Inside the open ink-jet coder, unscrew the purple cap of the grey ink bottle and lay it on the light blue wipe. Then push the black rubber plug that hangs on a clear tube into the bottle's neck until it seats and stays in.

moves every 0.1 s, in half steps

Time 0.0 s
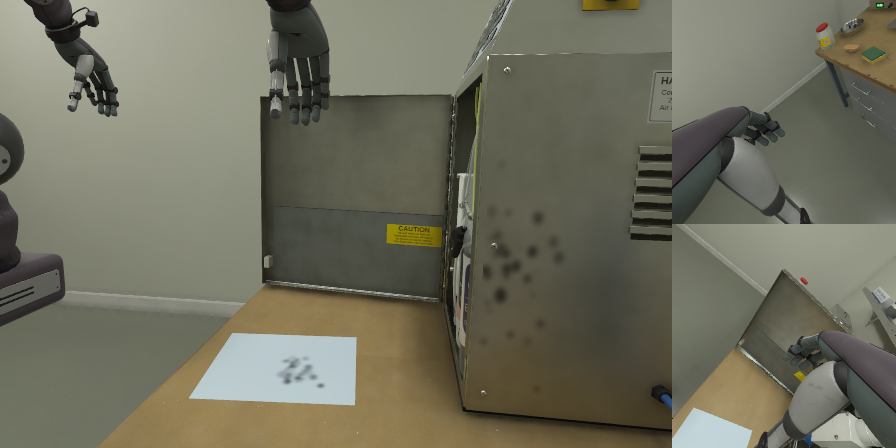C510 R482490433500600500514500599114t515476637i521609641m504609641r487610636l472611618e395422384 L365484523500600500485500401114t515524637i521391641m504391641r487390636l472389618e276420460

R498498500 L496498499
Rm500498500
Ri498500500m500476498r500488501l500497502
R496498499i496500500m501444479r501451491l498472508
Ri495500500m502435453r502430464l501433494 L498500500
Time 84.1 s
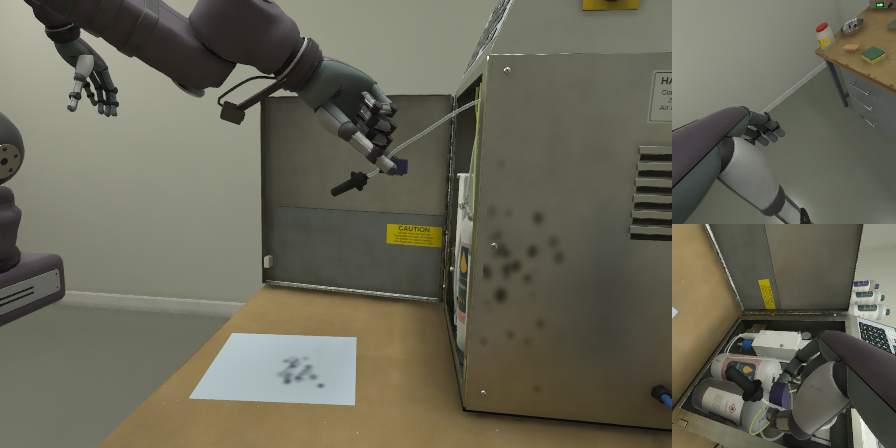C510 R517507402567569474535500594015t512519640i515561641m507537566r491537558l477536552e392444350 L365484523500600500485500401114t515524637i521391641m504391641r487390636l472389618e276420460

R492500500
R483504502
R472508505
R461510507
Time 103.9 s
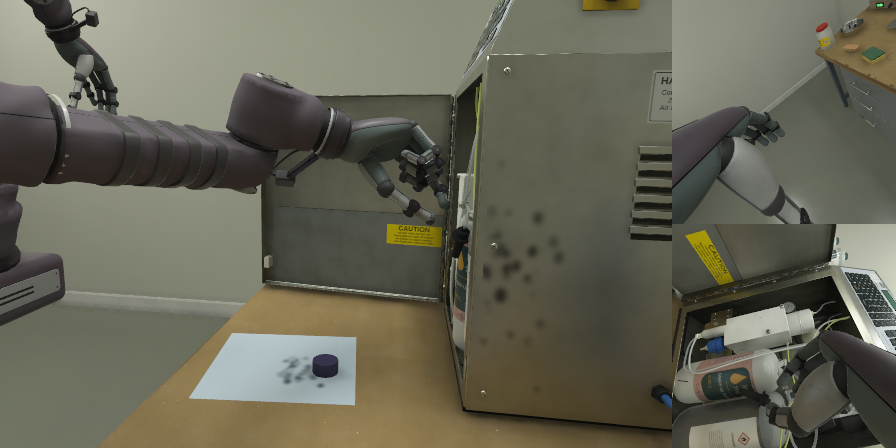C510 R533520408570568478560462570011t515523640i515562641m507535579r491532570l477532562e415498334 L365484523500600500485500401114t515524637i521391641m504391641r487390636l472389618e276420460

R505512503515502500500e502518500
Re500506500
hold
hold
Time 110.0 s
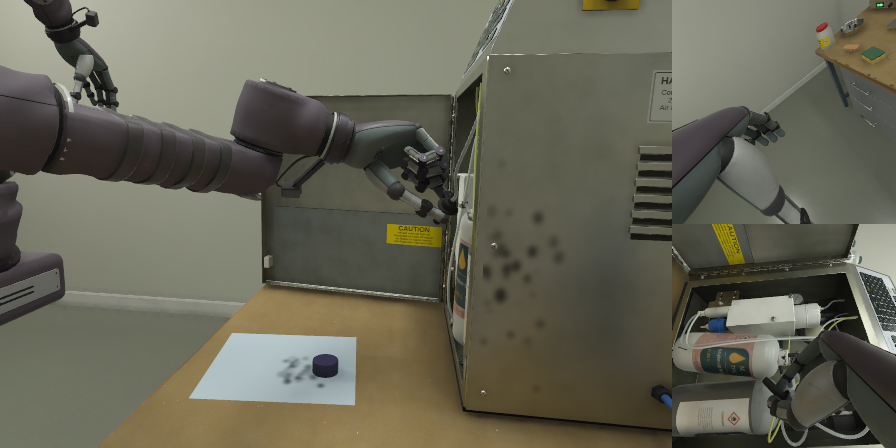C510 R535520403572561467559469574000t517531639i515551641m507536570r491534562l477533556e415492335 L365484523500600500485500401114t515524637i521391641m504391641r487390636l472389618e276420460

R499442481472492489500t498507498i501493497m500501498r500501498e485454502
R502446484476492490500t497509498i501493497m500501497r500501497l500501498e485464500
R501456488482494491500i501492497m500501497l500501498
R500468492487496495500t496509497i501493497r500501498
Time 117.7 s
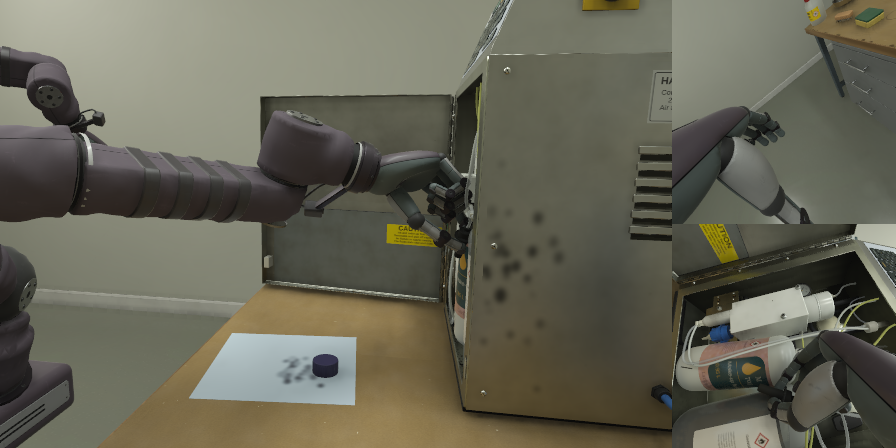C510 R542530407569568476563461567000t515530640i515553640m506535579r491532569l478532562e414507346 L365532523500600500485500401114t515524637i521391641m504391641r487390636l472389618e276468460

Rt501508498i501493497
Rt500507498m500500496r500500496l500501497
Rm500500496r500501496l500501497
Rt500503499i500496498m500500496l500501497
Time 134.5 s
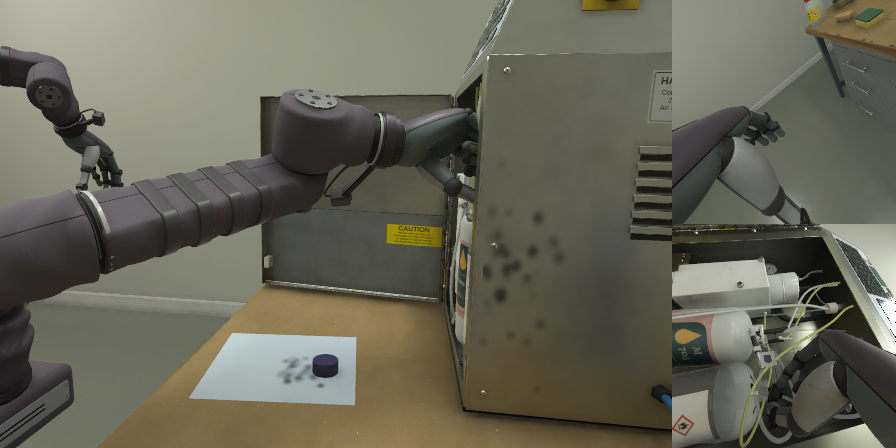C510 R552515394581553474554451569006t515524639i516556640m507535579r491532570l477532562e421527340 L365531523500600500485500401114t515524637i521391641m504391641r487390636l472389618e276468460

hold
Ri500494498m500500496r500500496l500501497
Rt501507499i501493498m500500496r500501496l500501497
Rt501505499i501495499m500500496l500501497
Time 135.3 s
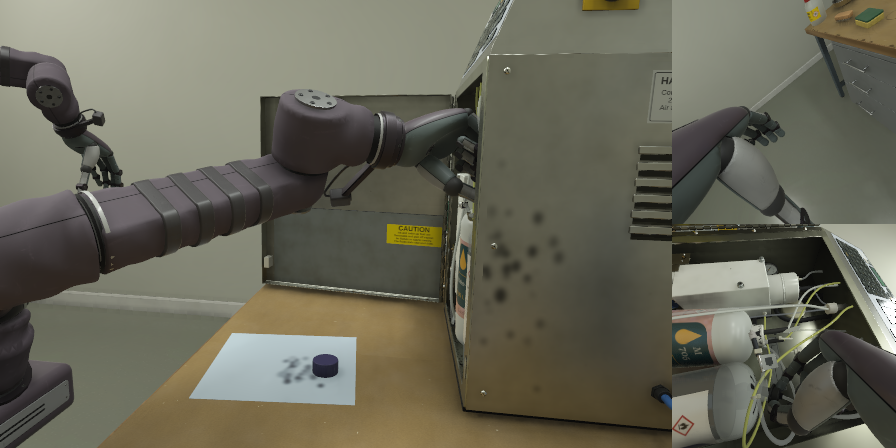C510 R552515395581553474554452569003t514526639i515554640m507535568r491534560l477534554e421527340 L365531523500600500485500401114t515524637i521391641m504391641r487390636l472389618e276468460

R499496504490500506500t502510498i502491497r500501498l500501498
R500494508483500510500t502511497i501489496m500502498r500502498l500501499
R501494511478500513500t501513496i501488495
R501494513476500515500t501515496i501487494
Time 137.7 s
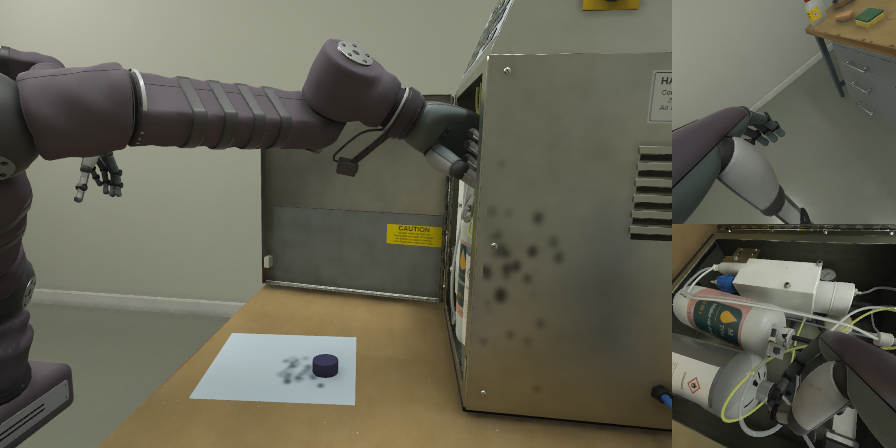C510 R553516397566556449560503580003t514526639i515552640m507537566r491536558l477535552e422497359 L365531523500600500485500401114t515524637i521391641m504391641r487390636l472389618e276468460

hold
R500516502
R500520502
R500526502
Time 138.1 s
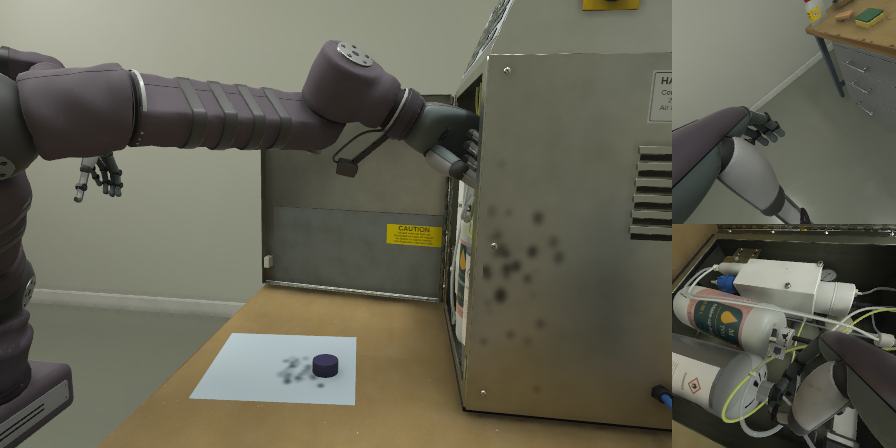C510 R553516397566555449559503580003t513526639i515552640m507537566r491536558l477535552e422497359 L365531523500600500485500401114t515524637i521391641m504391641r487390636l472389618e276468460

R500528500
R500532500
R500536500
R500540500
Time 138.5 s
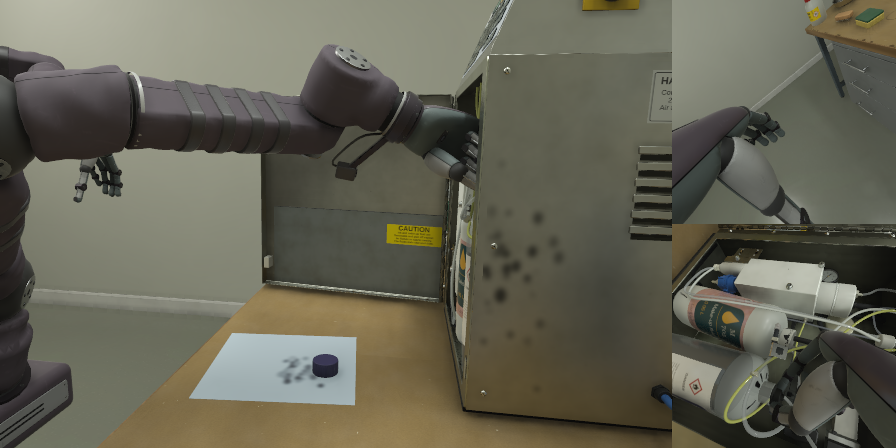C510 R553516397567554449559502580003t512526639i514552640m507537566r491536558l477535552e422497359 L365531523500600500485500401114t515524637i521391641m504391641r487390636l472389618e276468460

R500542498
hold
hold
hold
R502530500
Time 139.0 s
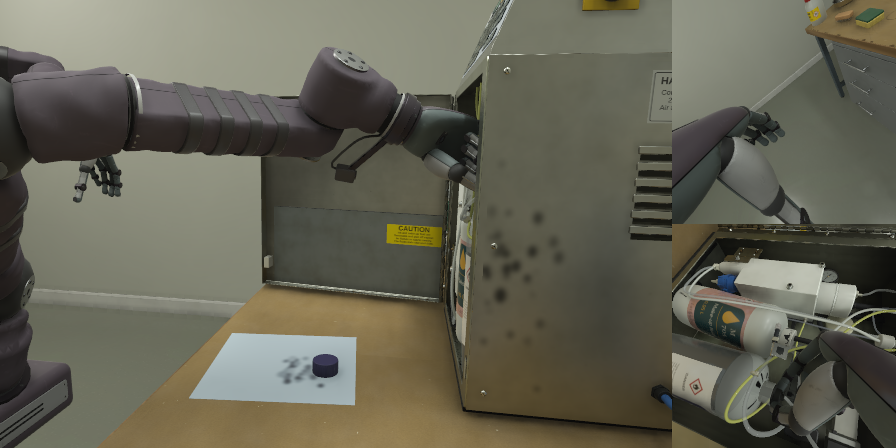C510 R552517397567554449559502580003t511526639i514552639m507537566r491536558l477535552e422498358 L364531523500600500485500401114t515524637i521391641m504391641r487390636l472389618e276468460

R502518500
R502506500
R502498500
R500492500
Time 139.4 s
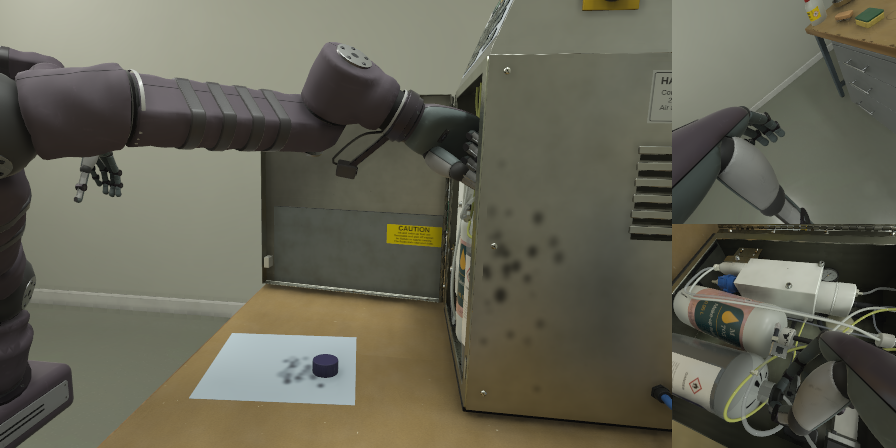C510 R553516397566555449560503580003t513526639i515552640m507537566r491536558l477535552e422497359 L365532523500600500485500401114t515524637i521391641m504391641r487390636l472389618e276468460

R500488502
hold
hold
R497492503 L496500501
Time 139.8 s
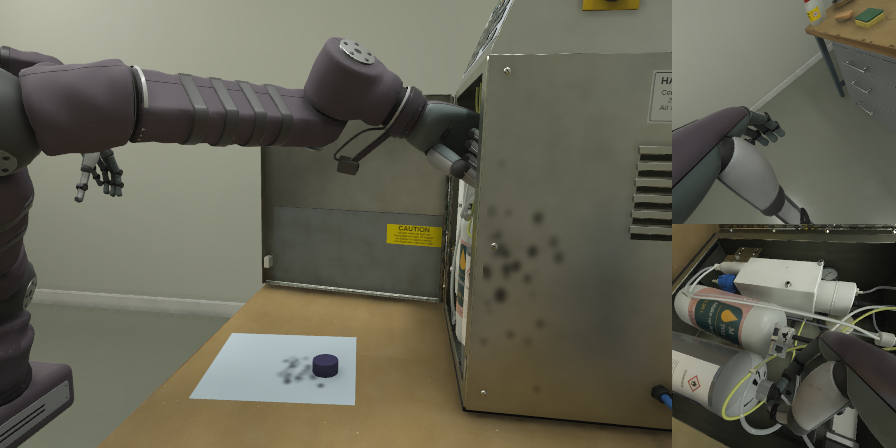C510 R553515397565556449560504580003t515526639i516552640m507537566r491536558l477535552e422496360 L365531523500600500485500401114t515524637i521391641m504391641r487390636l472389618e276468460

hold
hold
Rt501516496
Rt501512497i501491496m500499503r500499502l500499502
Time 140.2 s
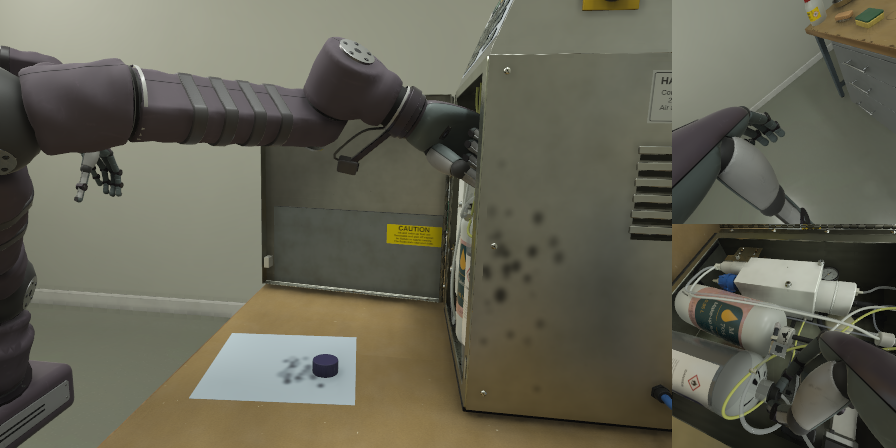C510 R553515397565555448560505580003t515526639i516552640m507537566r491536558l477535552e422496360 L365531523500600500485500401114t515524637i521391641m504391641r487390636l472389618e276468460

Rt500503499i500501499m500499507r500498506l500497506
Rt499497500i499508501m500498513r500496511l500498506
Rt499496500i499509501l500499506
Rt499495500i499508501r500499506l500499505
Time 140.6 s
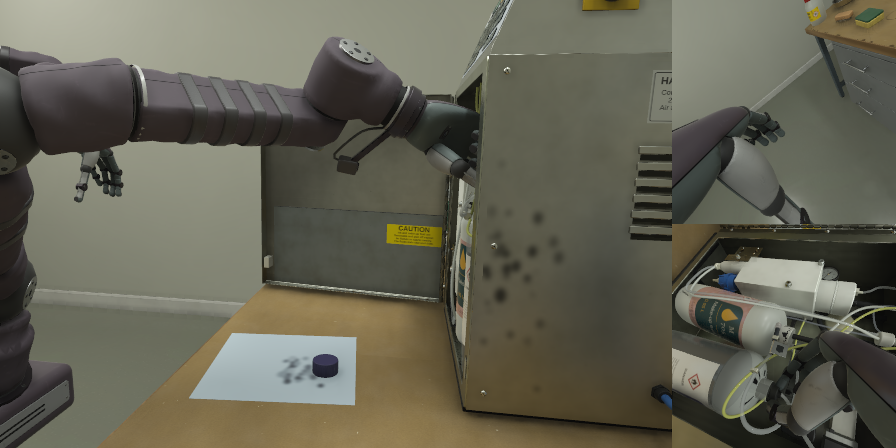C510 R553515397565555448560505580006t515526639i515558640m507535578r491532568l477533559e422496360 L365531523500600500485500401114t515524637i521391641m504391641r487390636l472389618e276468460

Ri499506501
Rt499495500i500505500 L498500500
Rt499495501i500504500
hold
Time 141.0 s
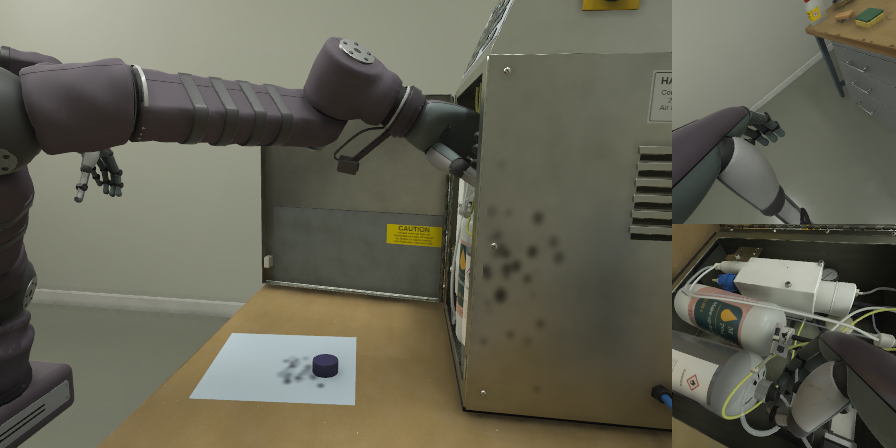C510 R553515397566555448559505580010t515524639i515562640m507535579r491532570l477532562e422496360 L365531523500600500485500401114t515524637i521391641m504391641r487390636l472389618e276468460

R498496501t499495501
R496496501
R491494502
R485490502i499501500e495502495
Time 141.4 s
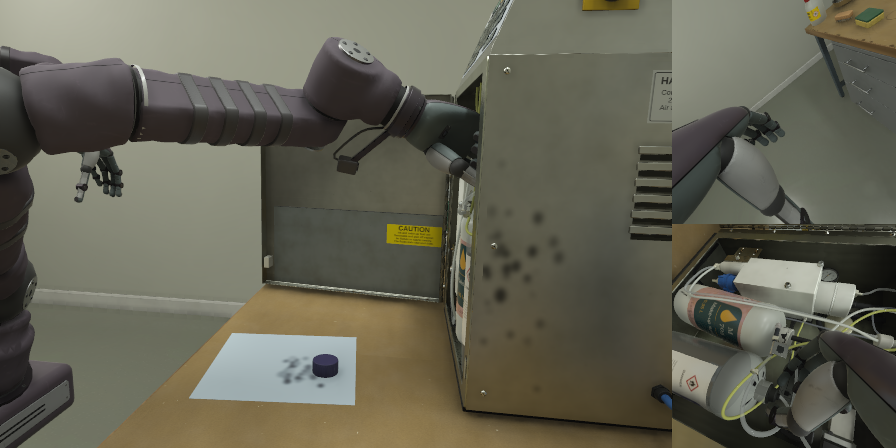C510 R553515397566555448559505580011t515523640i515563640m507535579r491532570l477532562e421496360 L365531523500600500485500401114t515524637i521391641m504391641r487390636l472389618e276468460

R476484504
R470478503504500501500i499501501
R466472506505498503500
R461468507511492507500t500497500
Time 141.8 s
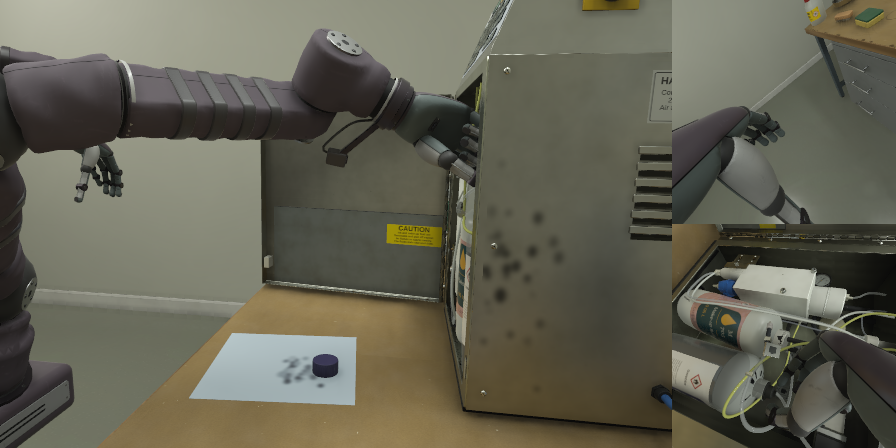C510 R549512398566556449559504581012t515521640i515563641m507535579r491532570l477532562e419496358 L365531523500600500485500401114t515524637i521391641m504391641r487390636l472389618e276468460

R457466506514486510500i500501500
R460468504514486510500i500500499
R467474502512488509500
R477480502
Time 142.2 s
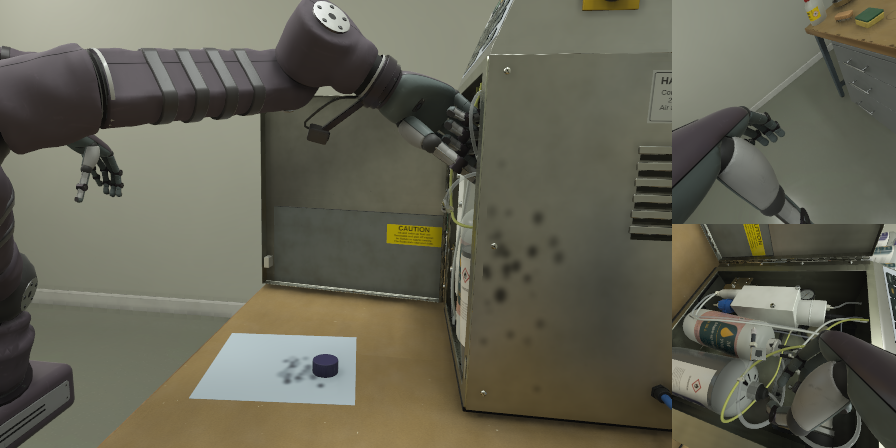C510 R543508399566563459552501585008t515525639i515562640m507535579r491532570l477532562e417498355 L365532523500600500485500401114t515524637i521391641m504391641r487390636l472389618e276468459

hold
R490492499t499492501i500500501
Rt499491501
Rt499490501
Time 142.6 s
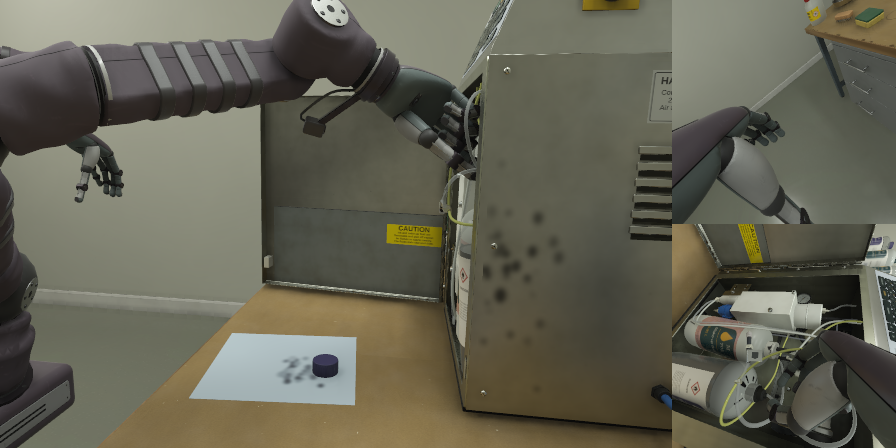C510 R542507399566564461551500586007t516527639i515562641m507535579r491532570l477532562e417498354 L365532523500600500485500401114t515524637i521391641m504391641r487390636l472389618e276468459

Rt499492501i501498500
R492494498500502500500t500498501i501496499
R492494498502506499500t500504499i501491497m500500498r500500498l500500499
R493494496505510497500t499500500i500497499m499500500r500500499l501500500
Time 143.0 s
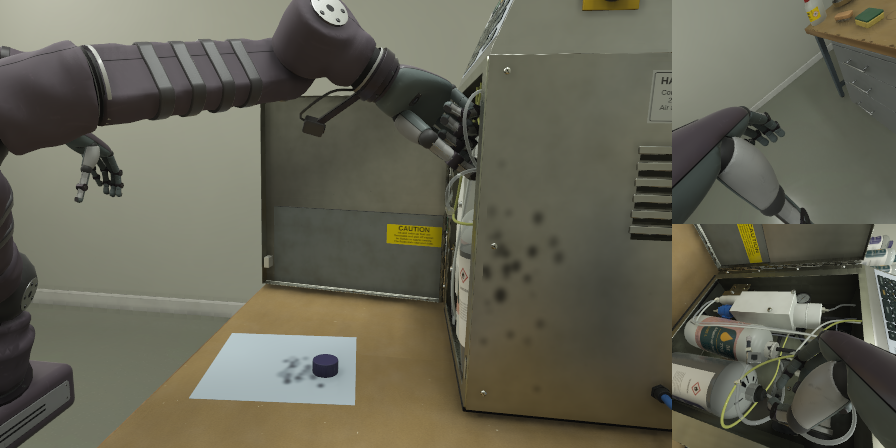C510 R542507399566565461552499586001t516530639i516557640m507535579r491532570l477532562e416498354 L365532523500600500485500401114t515524637i521391641m504391641r487390636l472389618e276468459

R495494497507514496500t500504499i501493498m500500498r500500498l500500498
R497494497509518496500t499498501i500500501m500500501r500500501l500500501
R497494497511520497500t500504499i500495498m500501499r500500498l500500499e497490505
R500498494511520497500t499500500i499500500m500500502r500500501l500500501
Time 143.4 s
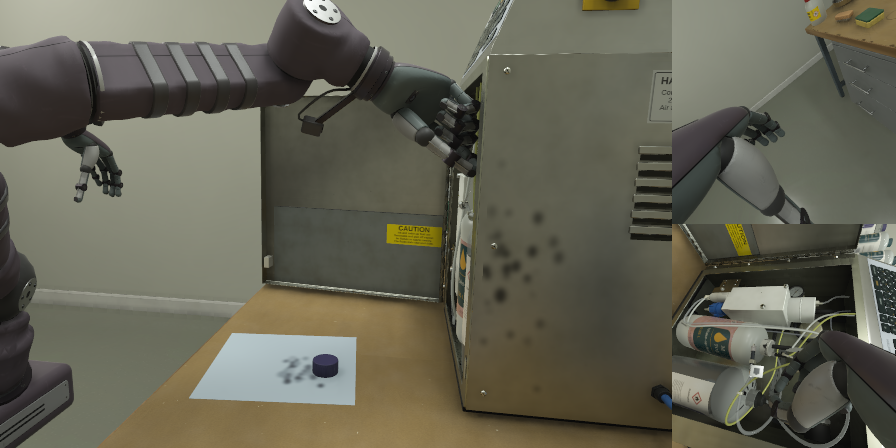C510 R541506399563565458559494580000t516532638i516553639m507535578r491532569l478532562e415496355 L365532523500600500485500401114t515524637i521391641m504391641r487390636l472389618e276468460

R500498494511518497500t499497501i499503501l500500501
R499496496511518497500r500500502
R499496496512518495500t500497501
R499496498511516497500
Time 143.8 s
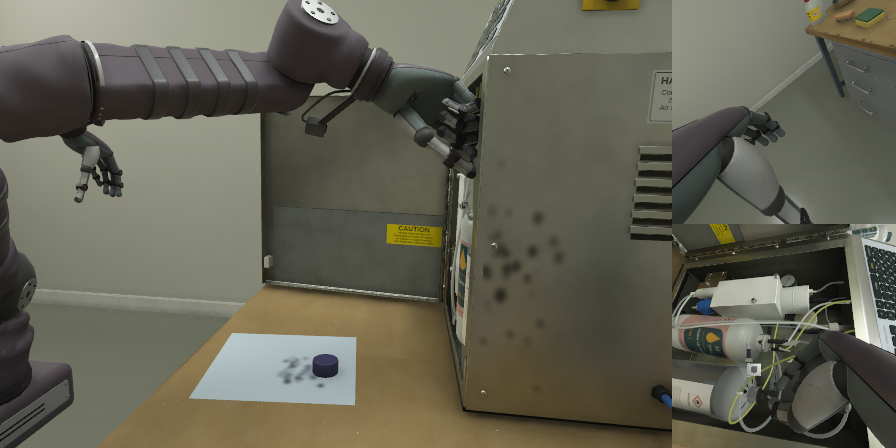C510 R542506398560567456568487572001t515529639i515555640m507535580r491532570l478532563e414494356 L365532523500600500485500401114t515524637i521391641m504391641r487390636l472389618e276468460

R499496496509514498500
hold
R499498498502504499500i500500501
hold
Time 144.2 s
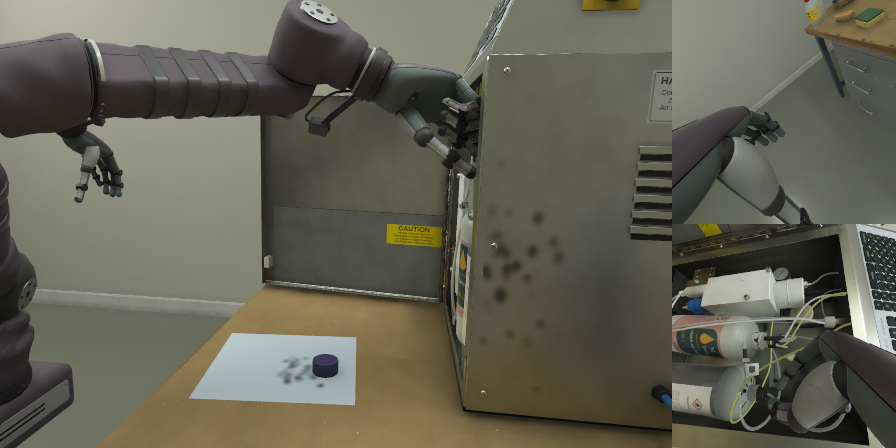C510 R542506397558568455572483567001t515529639i515556640m507535580r491532570l478532563e414493357 L365532523500600500485500401114t515524637i521391641m504391641r487390636l472389618e276468460

hold
hold
hold
hold
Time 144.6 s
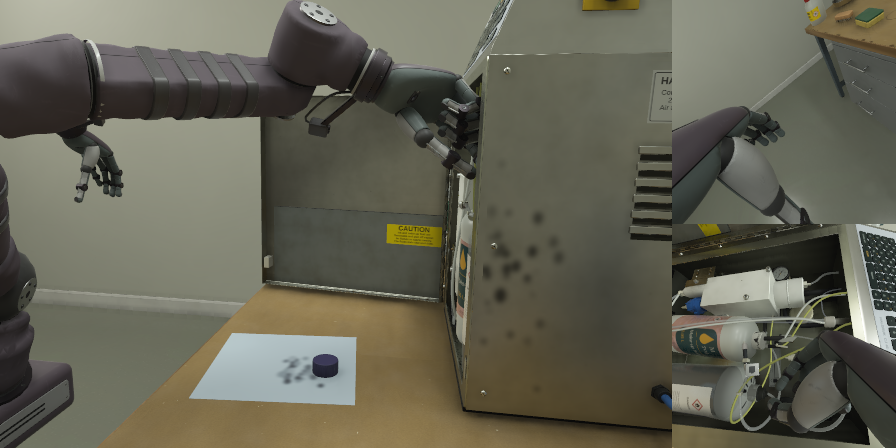C510 R542506397558568455572483567002t515529639i515556641m507535580r491532570l478532563e414493357 L365532523500600500485500401114t515524637i521391641m504391641r487390636l472389618e276468460

hold
hold
R490498499
R481496501
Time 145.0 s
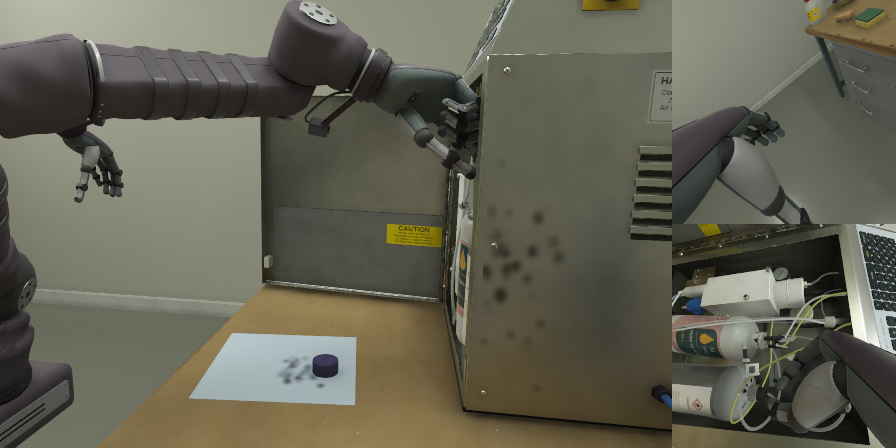C510 R542506397558568455572483567002t515529639i515556641m507535580r491532570l478532563e414493357 L365532523500600500485500401114t515524637i521391641m504391641r487390636l472389618e276468460

R464496503
R451494506498500501500t500494500i500505499
R438492509493494504500t500491500i500509499
R431490512490490508500i500508500e468504482
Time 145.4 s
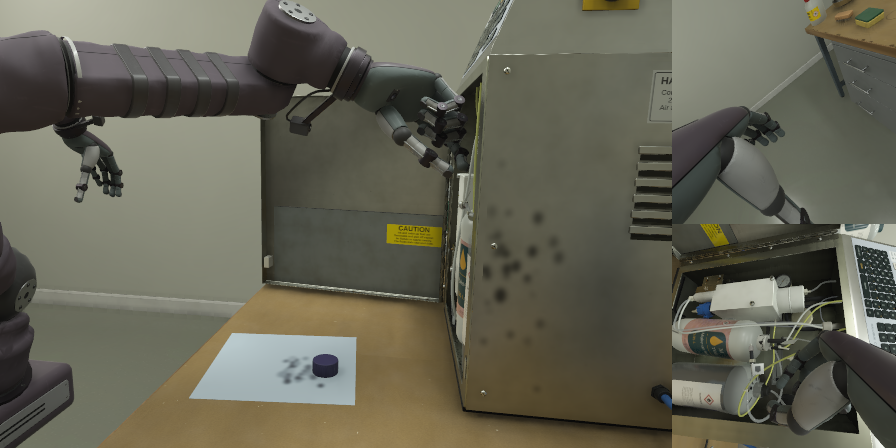C510 R534506398558568455571485568009t515523639i515560640m507535580r491532570l478532563e409493354 L365532523500600500485500401114t515524637i521391641m504391641r487390636l472389618e276468460

R426490514485484511500e470508480
R421490517480480514500t500494500i500505500e472510481
R418488521483476512500t500483500i500516500
R415488520487478509500t500478500i500521500
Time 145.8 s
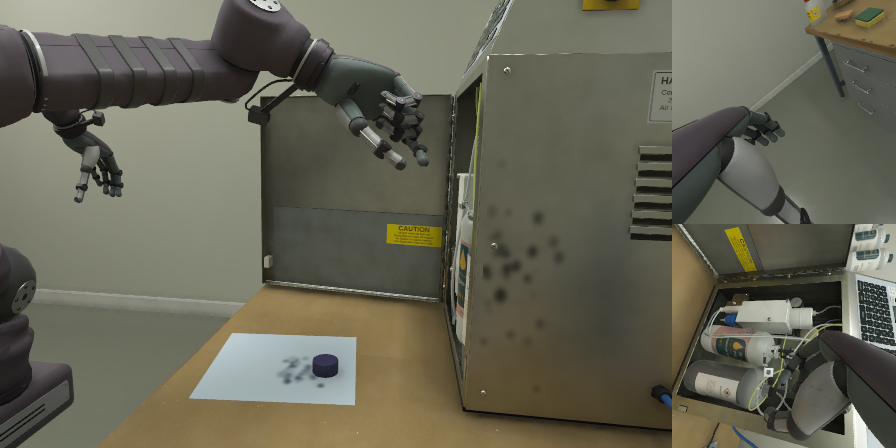C510 R523504400559567454565495576019t515517639i515567640m507535580r491532570l478532563e403495350 L365532523500600500485500401114t515524637i521391641m504391641r487390636l472389618e276468460

R415488520493480504500i500516500
R413490519497482503500
R417490518500482502500e469530467
R423490518500484502500e475532469
